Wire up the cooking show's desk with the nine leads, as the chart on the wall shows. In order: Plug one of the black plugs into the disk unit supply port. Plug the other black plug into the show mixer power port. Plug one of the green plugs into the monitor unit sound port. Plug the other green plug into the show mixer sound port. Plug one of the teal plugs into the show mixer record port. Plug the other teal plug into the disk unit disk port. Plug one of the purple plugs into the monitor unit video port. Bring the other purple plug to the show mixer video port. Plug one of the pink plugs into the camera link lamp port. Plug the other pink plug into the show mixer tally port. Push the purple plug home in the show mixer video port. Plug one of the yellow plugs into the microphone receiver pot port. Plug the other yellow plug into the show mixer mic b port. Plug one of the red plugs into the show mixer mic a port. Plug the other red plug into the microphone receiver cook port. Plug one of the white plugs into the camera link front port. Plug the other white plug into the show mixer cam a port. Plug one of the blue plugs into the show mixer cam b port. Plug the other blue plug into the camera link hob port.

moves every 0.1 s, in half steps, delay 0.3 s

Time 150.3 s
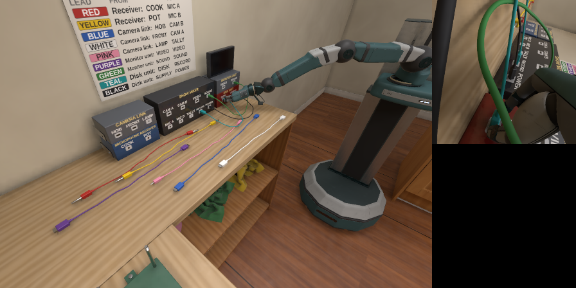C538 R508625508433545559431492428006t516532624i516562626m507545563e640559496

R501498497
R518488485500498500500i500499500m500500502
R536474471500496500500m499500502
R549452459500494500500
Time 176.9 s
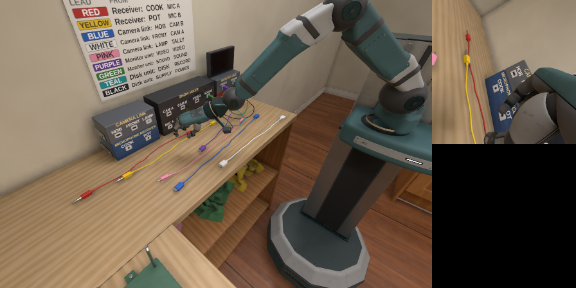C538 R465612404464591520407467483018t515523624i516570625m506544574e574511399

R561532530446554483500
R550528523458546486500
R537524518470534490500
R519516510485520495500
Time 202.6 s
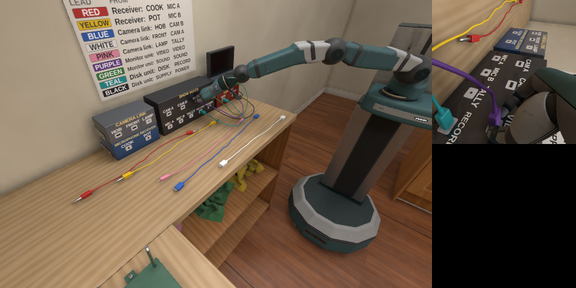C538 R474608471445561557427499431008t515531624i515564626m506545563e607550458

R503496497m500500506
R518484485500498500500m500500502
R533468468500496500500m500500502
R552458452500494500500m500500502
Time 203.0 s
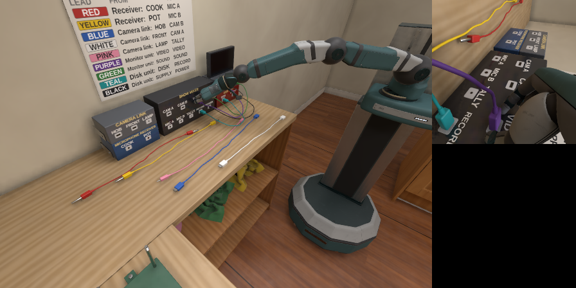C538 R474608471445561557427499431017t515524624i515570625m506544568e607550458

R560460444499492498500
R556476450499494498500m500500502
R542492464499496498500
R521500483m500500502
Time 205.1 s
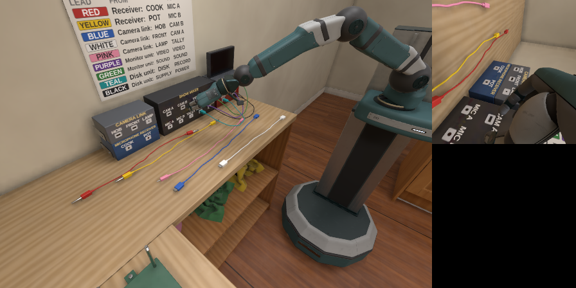C538 R470599434442562553432498427017t515524624i515569625m507544574e599525433

B570500501
B572500501
B573500501
B573500501
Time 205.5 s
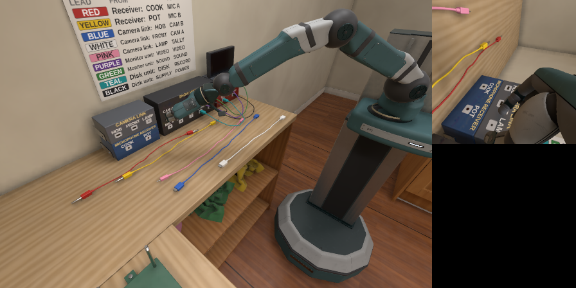C538 R451599413441562553432498427017t515524624i515569625m507544574e581525412

B571500501
B570500500
B568500500
B565500501
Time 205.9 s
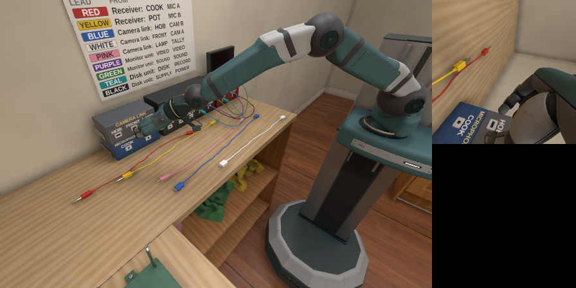C538 R430599389441562553432498426017t515524624i515569625m507544574e560525389

B560500501
B555500501
B550500500
B545500500
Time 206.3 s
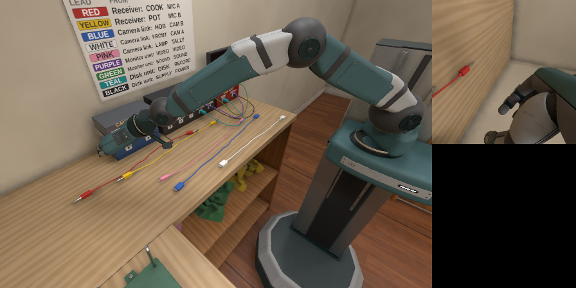C538 R411599367441562553432498426017t515524624i515569625m507544574e541525367

B539500500
B532500501
B525500501
B518500500
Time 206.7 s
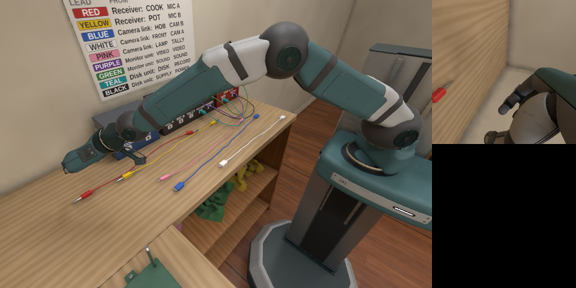C538 R397599351441562553432498426017t515524624i515569625m507544574e526525350

B510500500
hold
hold
hold
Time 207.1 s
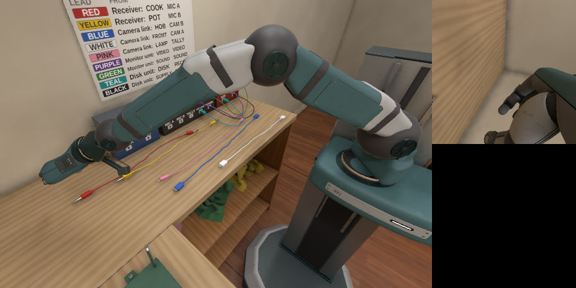C538 R390599343441562553432498426017t515524624i515569625m507544574e518525341

hold
R518506512484512498500t500503500i500497500
R538512526465524494500t501507499i501492498m500500499
R556518538450536494500t500502500i500498500m499500500
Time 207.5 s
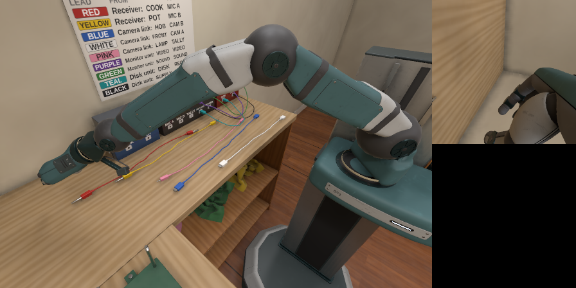C538 R390599343441562552433498426017t515524624i515569625m507544574e518525341

R565524545441544493500t501508498i501491498m500500499
R571526549437548493500t499498501i499502501m500500501
R572526553437550493500
R572528553438552494500i499505501
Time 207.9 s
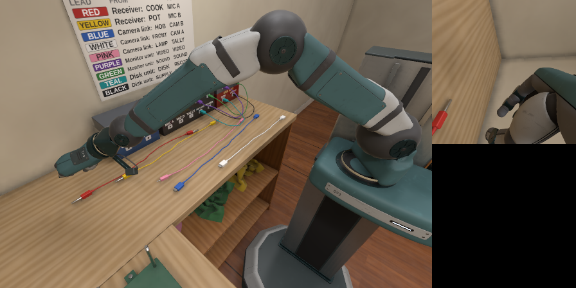C538 R400603349453577544419483444010t516529624i516565625m506544574e521520343

R572528553439554494500
R572528553440554496500m500500499
R572528553442556499500
R574530552442556499500
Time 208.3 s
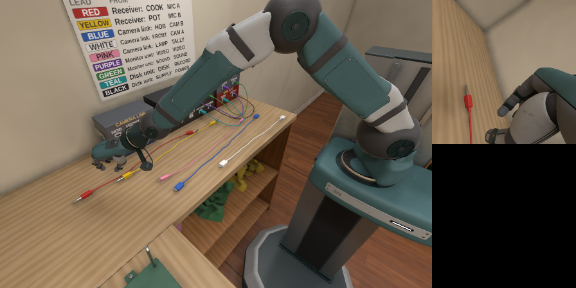C538 R416609358469593517405470490012t515527625i515566625m506544575e526512348

R574532552444556500500
R574534551445558502500
R573532549448556503500
R561530540458548502500
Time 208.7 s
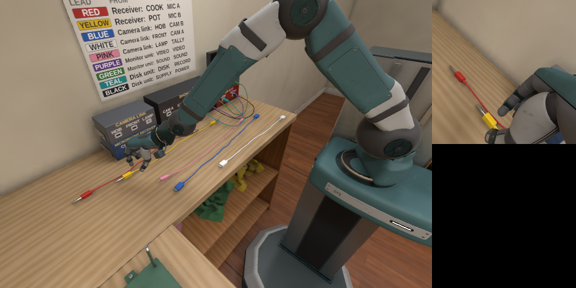C538 R432616368470595488412478541013t515527625i515566625m506544574e531508354

R544526530468534502500
R524518516483518500500
R507506508496506500500
hold
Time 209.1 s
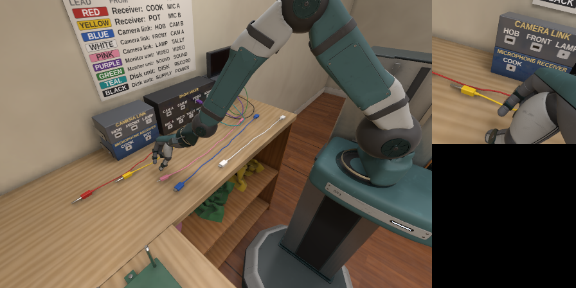C538 R446622376460586469434497575013t515527625i515566625m506544574e534506359

hold
R504504488499498503500
R508512477
R511522472497498503500
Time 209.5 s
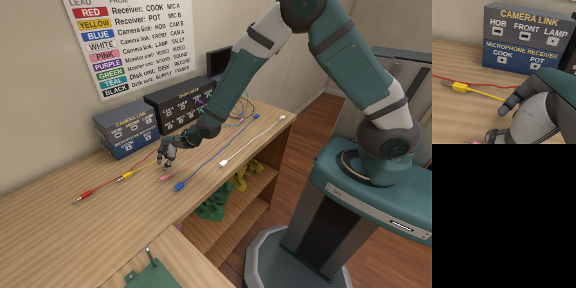C538 R447623377458584467439500579013t515527625i515566625m506544574e534506360

R509532473
R506532483
R501526491
R501516497
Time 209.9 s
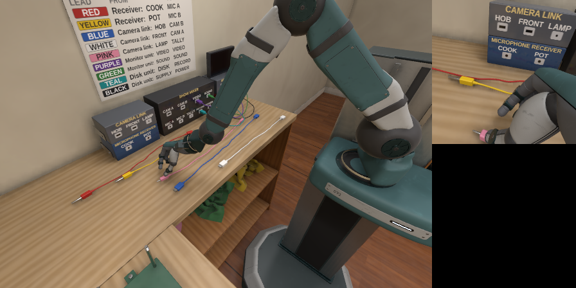C538 R449627373456583466438500578013t515527625i515566625m506544574e533507359

Rt500506500i500495500
R500502500500500500500
Rt500506500i501495500
Rt500506500i501494500
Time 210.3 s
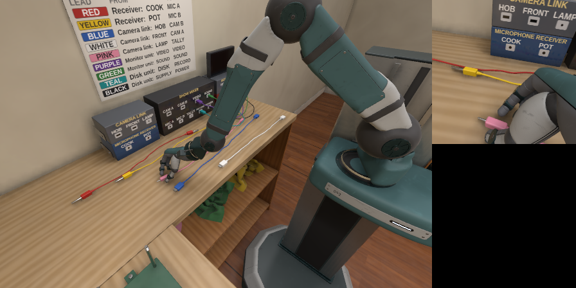C538 R450631371456583465437500578013t515527625i515566625m506544574e530510359

R500500500t499506499
Rt499507499i500494500
Rt499503499i500497499
Rt500503499m500500499
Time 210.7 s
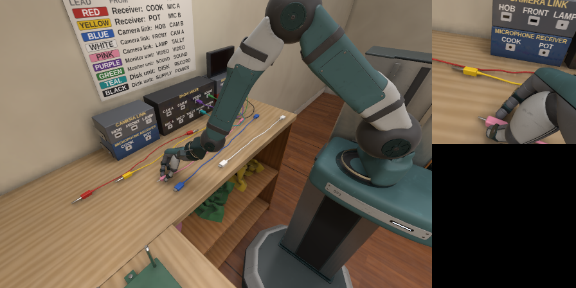C538 R449631371456583465437500578003t516533625i516559626m506544574e530510359

R500502500499502503500m500500498
R502502499495506509500m500500497
R504502500490512517500
R504504500482520526500
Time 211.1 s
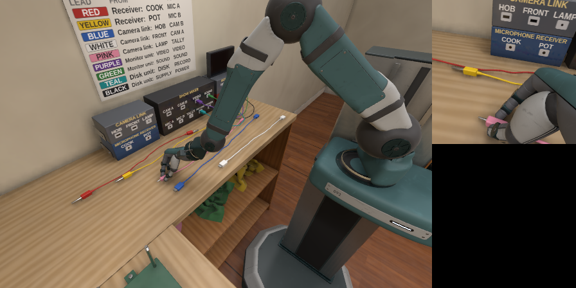C538 R449631371456583465438500578001t516534625i516558626m506544573e530510359

R505506502478522532500
R504506500482518531500
R504504500485512523500
R502502499492506514500
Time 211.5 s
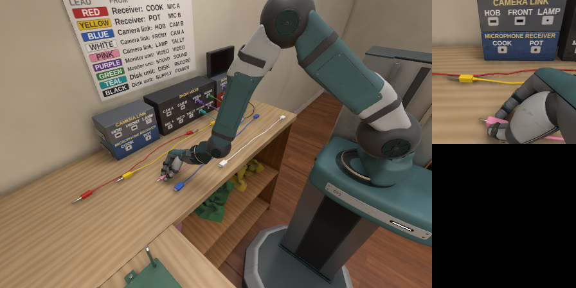C538 R450631371441571463446500584001t516535625i516558626m506544571e528513360

hold
hold
hold
hold
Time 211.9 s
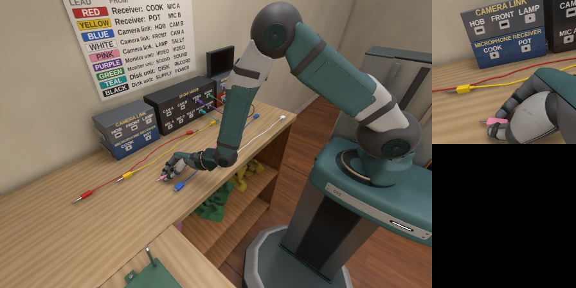C538 R450632371429559462453500588001t516535625i516558626m506544571e524518361

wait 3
Rt500505499i501495499m500500498
R497496499i501494498m500500497
R495478493t501506498i501493498m500500497
R490460485500496500500m500500498
R475462458500490500500m500500498
R458476433500486500500
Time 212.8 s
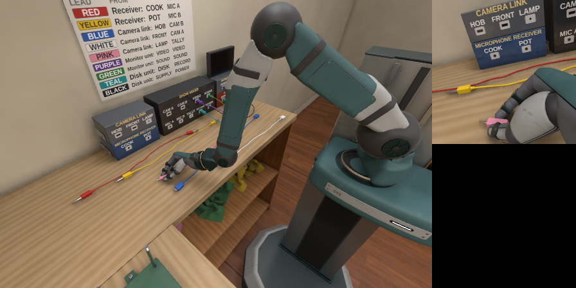C538 R450631371429559462452500588001t515535625i516558626m507544569e524518361

R449486419498484501500
R447488415498484501500
R449488415500482500500t501507498
R451488418500484500500t501508498i501492497m500500499
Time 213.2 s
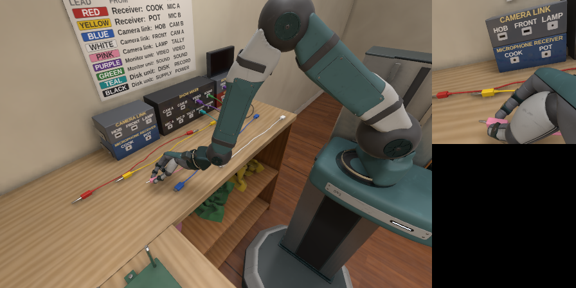C538 R443624360432559456446500584001t516535624i516558626m507544567e527514356

R460492432498488501500t501509498i501491497m500500498
R472494451499490503500t501510497i502490497m500500497
R485496474t501507498i501494498m500501498
R496498489500498500500t501506498
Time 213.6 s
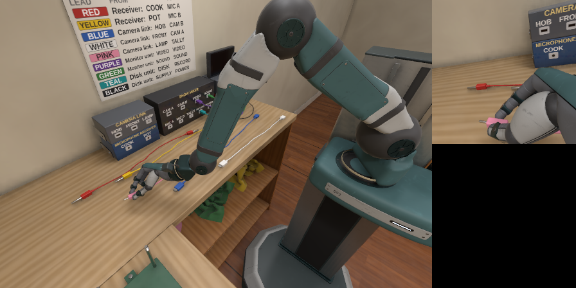C538 R432622343437558448436500577001t516535624i516557625m507544566e525515348

Rm500500501
Rm500499502
hold
hold
